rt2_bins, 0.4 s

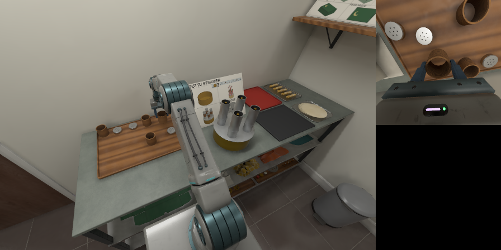R 724 -11 932, 1 0 -100, 13 99 0, 59. Base. Head -23 44. Camera -1 118 1544, 66 -28 -70, -39 -92 0

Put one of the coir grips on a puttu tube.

0 91 77 173 128 128 128 142 128 128 128 128 128
